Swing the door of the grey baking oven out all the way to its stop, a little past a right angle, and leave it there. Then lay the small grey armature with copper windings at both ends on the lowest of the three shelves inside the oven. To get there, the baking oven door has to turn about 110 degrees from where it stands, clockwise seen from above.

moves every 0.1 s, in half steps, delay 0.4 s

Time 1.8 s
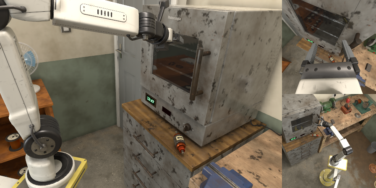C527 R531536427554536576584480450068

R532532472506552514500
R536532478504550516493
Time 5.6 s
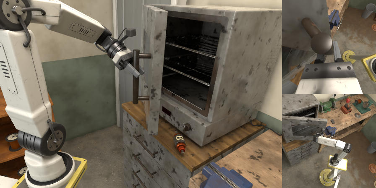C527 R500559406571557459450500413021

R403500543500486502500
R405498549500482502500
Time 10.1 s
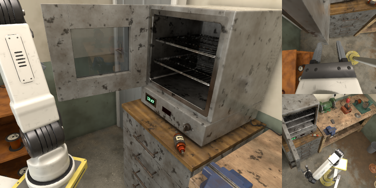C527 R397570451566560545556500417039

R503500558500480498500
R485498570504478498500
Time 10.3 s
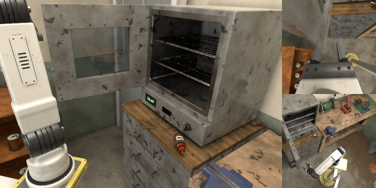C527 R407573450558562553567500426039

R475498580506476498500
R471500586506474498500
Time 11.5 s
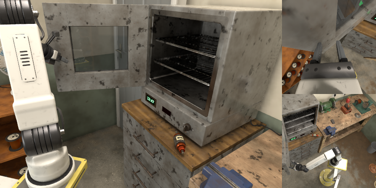C527 R405573485531557576593500463038

hold
R506504496498496500500
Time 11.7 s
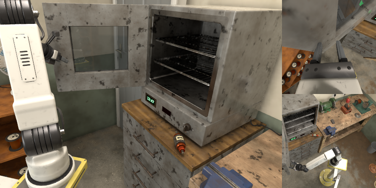C527 R405573485531558576593499463039

R516508482496490498500
R541516459492486494500
R559522443488484490503
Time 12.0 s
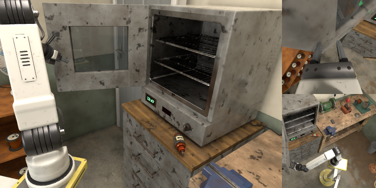C527 R405573485531558576593499463039

R573530441486484490500
R583536445486484490512
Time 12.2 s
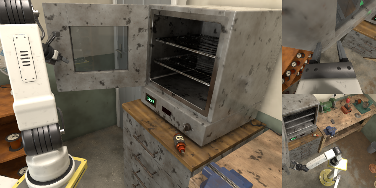C527 R405574485529558576594499465041

R589538449486486492500
R589540451486490492508
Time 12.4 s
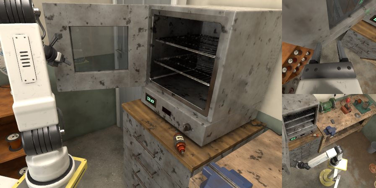C527 R411576479526560576596495471041

R589540455488494494500
R591540457488496494506
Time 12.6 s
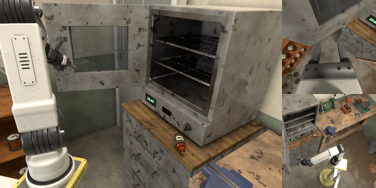C527 R419579473524563574597490478052

R593540457490498496500
R591540459490500498500
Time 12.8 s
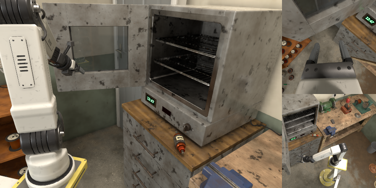C527 R429584468522566572598486483060

R591540461490502498500
R592540463492502498500
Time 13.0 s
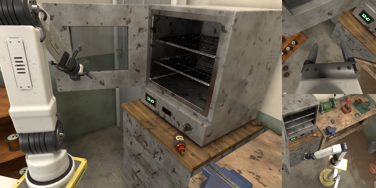C527 R436587464522568570598484486061

R594540463494504498500
R594538465494506500500
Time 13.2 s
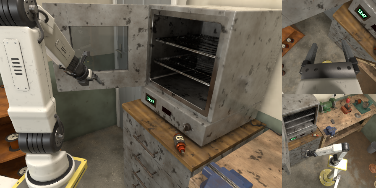C527 R449592458522571567597481488067

R592538463494506500500
R593538461494506500500
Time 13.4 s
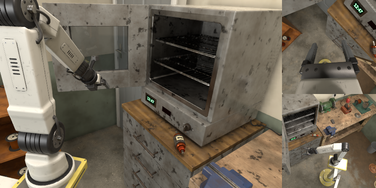C527 R456596455523573565597480488067

R593538457496508500500
R593536455498508500500
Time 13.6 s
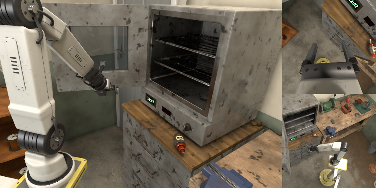C527 R469601450524574562597480487067

R593536455500508500500
R593536455502508500500
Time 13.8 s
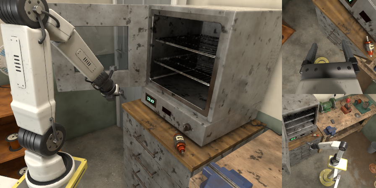C527 R476604447525575561597480485067

R593536457502508500500
R593536461502506498500
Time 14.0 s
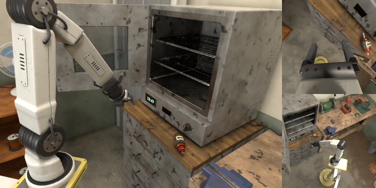C527 R486609442526577559596480483067

R594538463504504496500
R596538465506504494500
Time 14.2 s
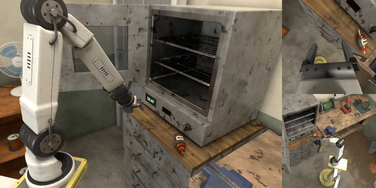C527 R499614436528577558596480480067

R596540471508502492500
R594540477508500492500
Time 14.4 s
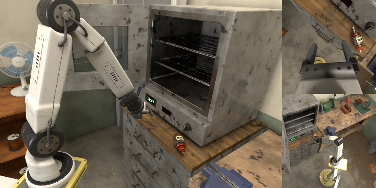C527 R509618431530576558595480477067

R590542483506500490500
R582542491506500490500
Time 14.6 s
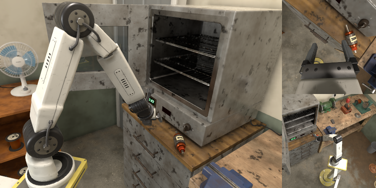C527 R520622427531574559595479476067

R562534497504502494500
R538522500502502496500
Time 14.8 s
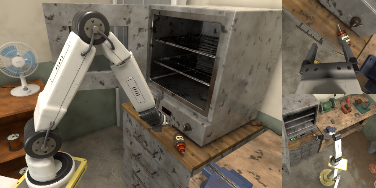C527 R530626424534572561594477475067

R518510502
hold
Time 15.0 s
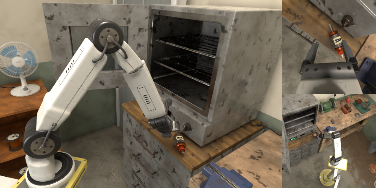C527 R537630423536570562593475474067

hold
hold
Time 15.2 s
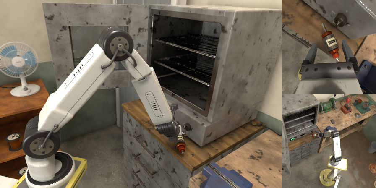C527 R546634423538567564593473473067

R500504502504498500500
R502510502508494500500
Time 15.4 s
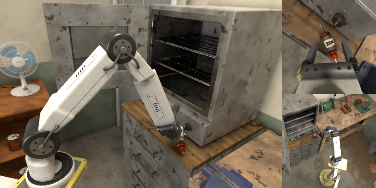C527 R547635423538567564592473473067

R504520498512492502500
R506526498516490504500
R506530498518490504500
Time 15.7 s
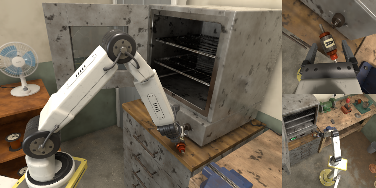C527 R547635423538567564592473473067

R504530498514490502500
R502528498508494502500
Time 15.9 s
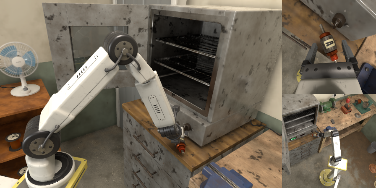C527 R547636423537565566593473474067

R502524498504498500500
R502518498
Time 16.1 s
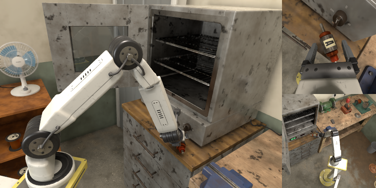C527 R548638423535563570594475475067

R500510500
R500506500
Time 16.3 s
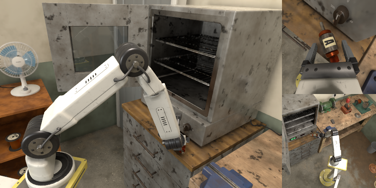C527 R548642423530558576595478478067

R500502500
hold
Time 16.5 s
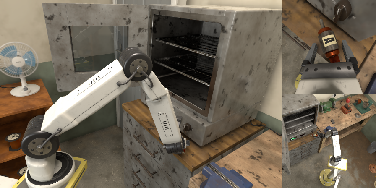C527 R548644422529557577596479479067

hold
R500500500500500500460
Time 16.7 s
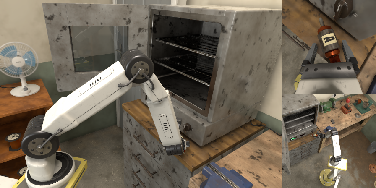C527 R549646422530556577595479479067

R500500500500500500460
R500500500500500500460
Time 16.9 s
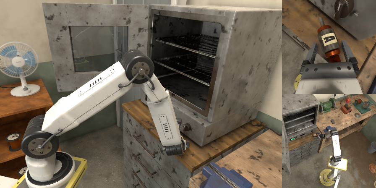C527 R549647422530556577595479479067

R500500502500500500490
R498496500500500502490
R494490496500500502490
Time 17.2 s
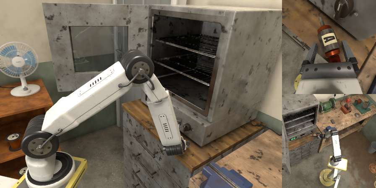C527 R549647422530556577595479479067

R484474492500502502500
R474454488500504502500
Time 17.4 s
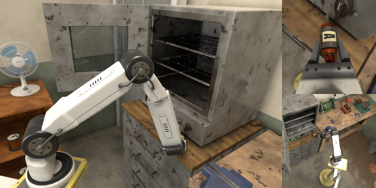C527 R549646422530556577595479479047

R458442493496508508500
R440438503492510516500
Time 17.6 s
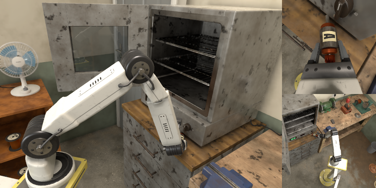C527 R548646422529557577596479479047

R430446519488512520500
R430458533486514522500
